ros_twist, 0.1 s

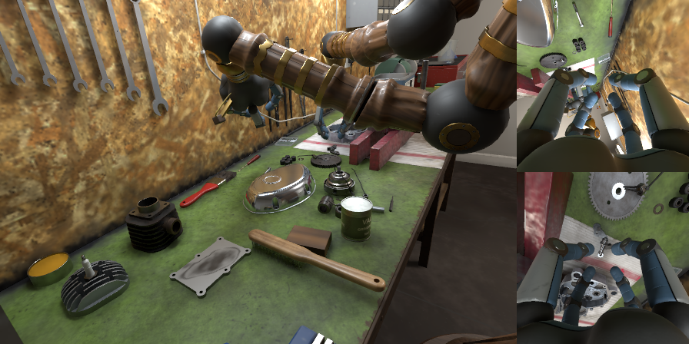R 638 -287 68, 0 0 -100, 94 -34 0, 49, tips 0 -34 179, 35 0 179, 0 35 179, -35 0 179. L 723 12 215, 33 -70 -64, 80 57 -20, 38, tips 0 29 179, 29 0 179, 0 -29 179, -28 0 179. Camera 217 641 387, 59 -70 -41, -79 -61 -10

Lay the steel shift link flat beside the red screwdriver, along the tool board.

right_twist: {linear: {x: 0.000, y: 0.000, z: 0.000}, angular: {x: 0.00, y: 0.00, z: 0.00}}
right_gripper: {position: 0.049}
right_thumb: {thumb_x: 0.000, thumb_y: 0.000, thumb_z: 0.000}
right_index: {index_x: 0.000, index_y: 0.000, index_z: 0.000}
right_middle: {middle_x: 0.000, middle_y: 0.000, middle_z: 0.000}
right_ring: {ring_x: 0.000, ring_y: 0.000, ring_z: 0.000}
left_twist: {linear: {x: 0.000, y: 0.000, z: 0.000}, angular: {x: 0.00, y: 0.00, z: 0.00}}
left_gripper: {position: 0.038}
left_thumb: {thumb_x: 0.000, thumb_y: 0.000, thumb_z: 0.000}
left_index: {index_x: 0.000, index_y: 0.000, index_z: 0.000}
left_middle: {middle_x: 0.000, middle_y: 0.000, middle_z: 0.000}
left_ring: {ring_x: 0.000, ring_y: 0.000, ring_z: 0.000}
